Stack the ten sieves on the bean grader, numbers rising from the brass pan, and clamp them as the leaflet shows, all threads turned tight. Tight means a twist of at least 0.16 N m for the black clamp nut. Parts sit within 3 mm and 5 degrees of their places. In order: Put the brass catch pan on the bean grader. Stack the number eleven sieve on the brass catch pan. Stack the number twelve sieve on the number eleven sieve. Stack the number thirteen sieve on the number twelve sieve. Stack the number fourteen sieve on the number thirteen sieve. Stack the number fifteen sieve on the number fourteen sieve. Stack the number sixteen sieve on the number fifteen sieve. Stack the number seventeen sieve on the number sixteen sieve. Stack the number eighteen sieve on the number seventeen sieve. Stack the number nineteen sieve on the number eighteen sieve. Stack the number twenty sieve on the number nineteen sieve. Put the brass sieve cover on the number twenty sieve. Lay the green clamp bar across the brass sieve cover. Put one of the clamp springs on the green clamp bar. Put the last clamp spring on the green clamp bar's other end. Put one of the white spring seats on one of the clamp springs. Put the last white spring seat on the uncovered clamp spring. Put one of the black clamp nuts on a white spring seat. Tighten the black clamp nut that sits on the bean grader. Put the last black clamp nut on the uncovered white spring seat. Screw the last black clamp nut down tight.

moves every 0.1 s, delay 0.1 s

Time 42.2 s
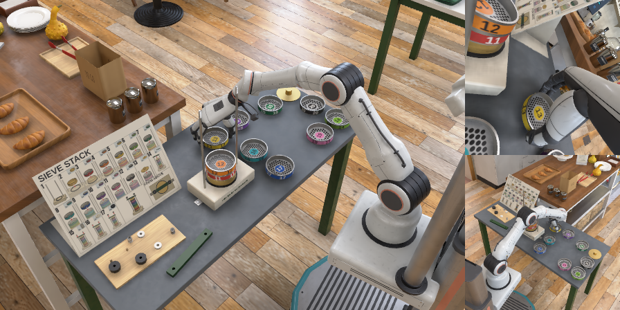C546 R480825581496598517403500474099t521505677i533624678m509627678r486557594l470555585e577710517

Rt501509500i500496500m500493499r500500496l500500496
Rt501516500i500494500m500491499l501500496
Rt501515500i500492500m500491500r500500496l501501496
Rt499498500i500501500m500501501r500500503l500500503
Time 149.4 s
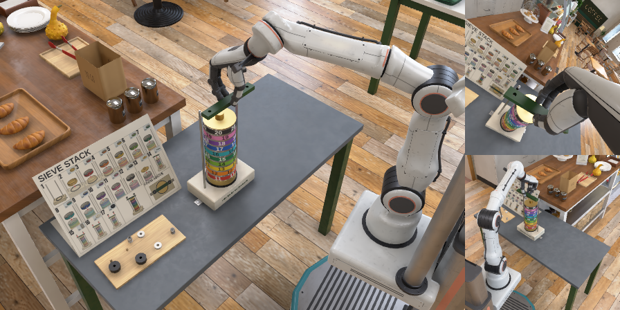C546 R494723519500600499426501568023t521544677i533588677m509588677r486561579l469559572e618678469

hold
R501499500
R500499501
R496498505
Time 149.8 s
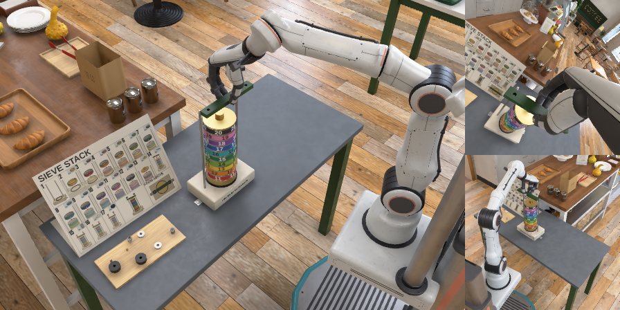C546 R493723520500600500426500568023t521544677i533588677m509588677r486561579l469559572e618678469

R491498509501501500500
R488500512
R488502512
R491503509
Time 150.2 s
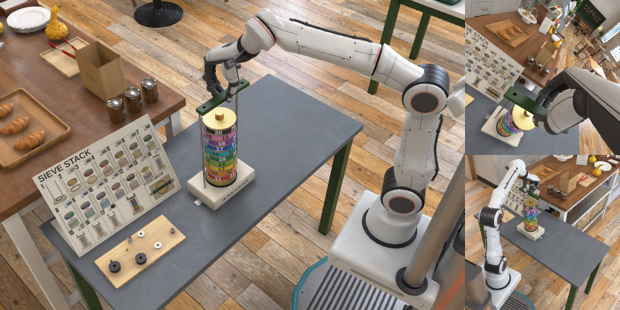C546 R489723523501600500427500568023t521544677i533588677m509588677r486561579l469559572e613679471

R495503505
R499500502
hold
hold
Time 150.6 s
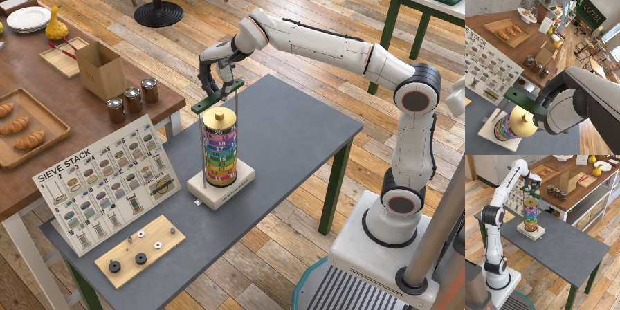C546 R486725526501600501427500568023t521544677i533588677m509588677r486561579l469559572e610679472

R501500500
R501501500
R501502500
R501503500
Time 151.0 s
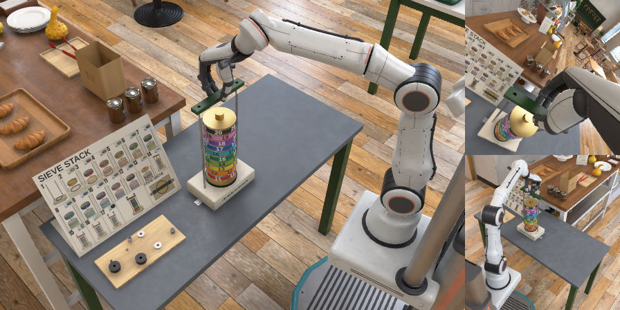C546 R486725526500600501427500568023t521544677i533588677m509588677r486561579l469559572e610679472

R501503500
R502503500
hold
hold
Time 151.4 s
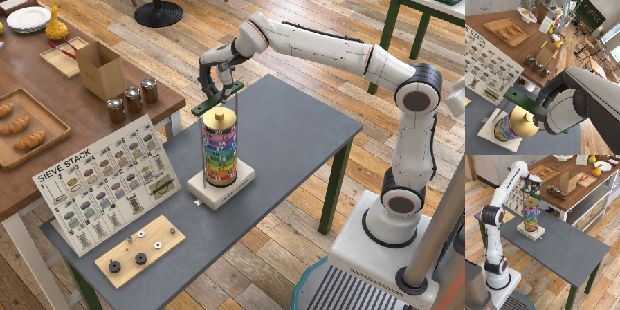C546 R486727526500600501427500568023t521544677i533588677m509588677r486561579l469559572e611679472

R501498500
hold
R501499500
R501503500
R501508500
R501512500
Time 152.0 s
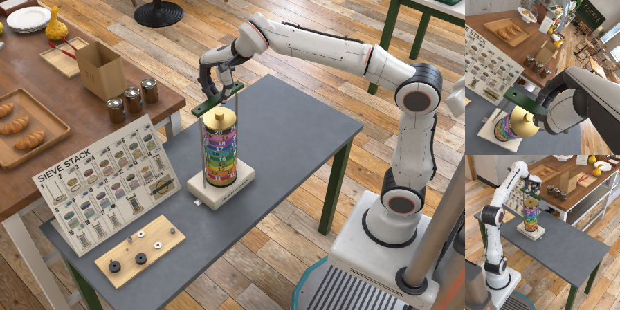C546 R486728526500600501427500568023t521544677i533588677m509588677r486561579l469559572e611679472

R502514500
R502515500
R502514500
R501512500
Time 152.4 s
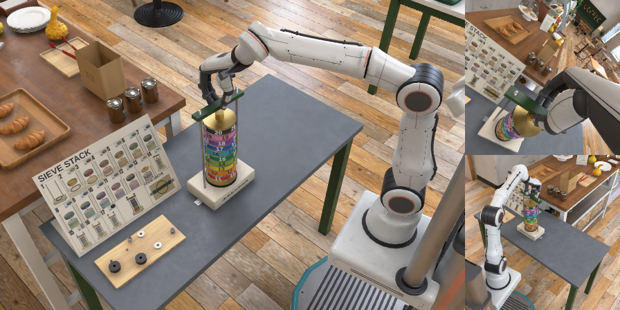C546 R486734526500600501427500568023t521544677i533588677m509588677r486561579l469559572e611679472

R501509500
R501506500
R501504500t500511497i500496499m500494499
R501501500500499500500t500504499i500499500m500498500
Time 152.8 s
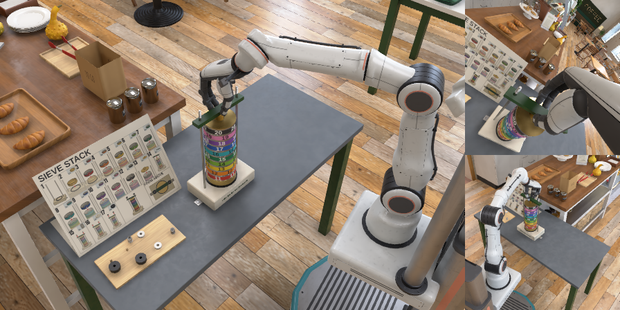C546 R486739526500600501427500568023t521544677i533588677m509588677r486561579l469559572e612679472

R502499500t500499500i500501500m500501500
Rt500499500i500501500
R501498500500501501500t500498500i500502500m500502500
R500492499t500498500i500502500m500502500
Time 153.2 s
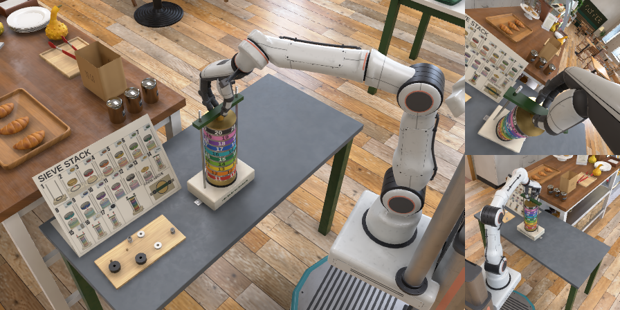C546 R486740526501600501426500568026t521542677i533589678m509589678r486561579l469559572e612679472

R498485497t500494500i500506500m500506500r500499502l500499502
R492482490t500493500i500507500m500507500
R486484483t501495500m500506500r500497508l501497507
R480488477r500498505l501499504
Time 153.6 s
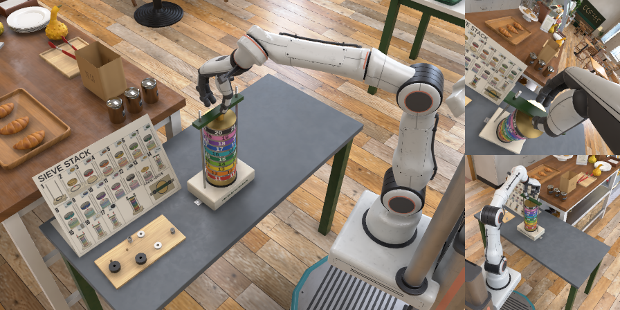C546 R484735524499600501427499568037t521537677i533595678m509595678r486560581l469558574e611679472

R476492474500499500500t501506500i500498500m500497500r500498511l501498510
R477497475t500507500i500495500m500495500r500499508l501499507
R480501479i500496500
R480504481500499500500t500505500i500496500m500495500
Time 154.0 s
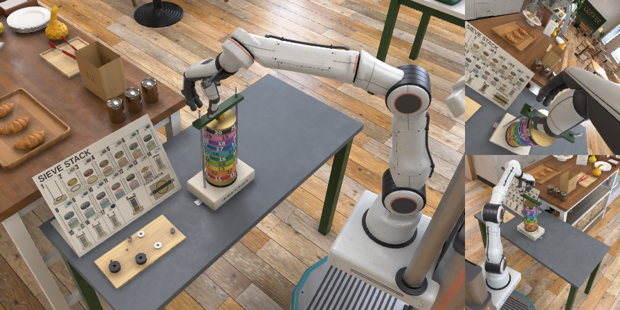C546 R475731513500600501427499568035t522539677i533595678m509595678r486557592l470556583e603680472

R477507480i500496500m500496500
R473515479499499500500
R469523478499498500500t500503499i500499500
R469530479t500508498i500498500m500497499r500500497l500500498
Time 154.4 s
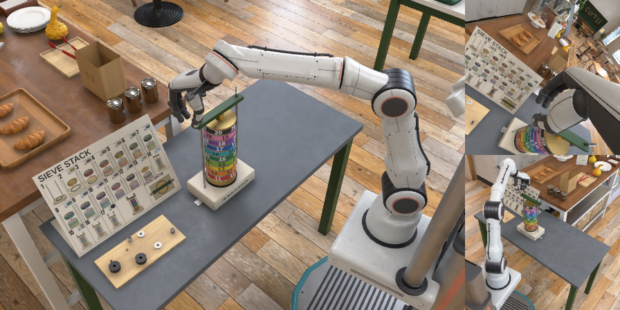C546 R466734506501600501426499567026t522543677i533590678m509590678r486557594l470556585e594683472

R471533480500498501500t499500500i500499500m500499500r500499500l501500500
R472537481r500500501
R473540480499498502500l500500501
R474543479t500498500m500501500
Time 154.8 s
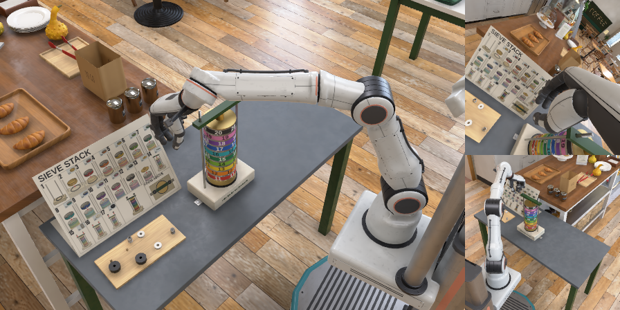C546 R451750495501600501424500565021t521546676i533589678m509588678r486557593l470555584e582688470

R476542478
R477543477
R477542477500499501500
R476542477
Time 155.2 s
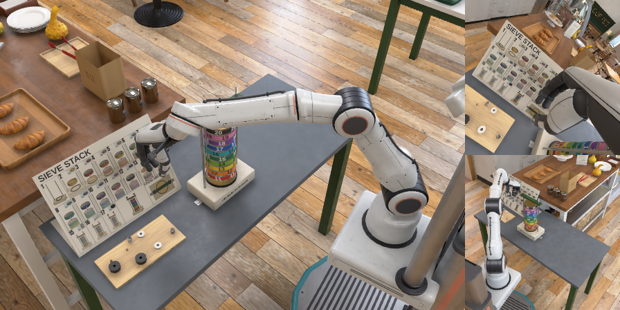C546 R440769485501600500423501564023t521544676i533589678m509589678r486557594l470555585e571695468

R476542477
R476541476500499502500
R475541476
R475540477500499502500
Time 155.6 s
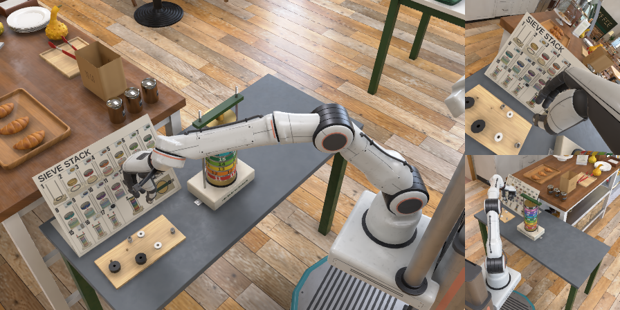C546 R429788474501600500422501563024t521544676i533589678m509589678r486557594l470555585e559705464

R476540477499499501500
R480538479499499501500
R485535484500499502500
R491527490500499502500
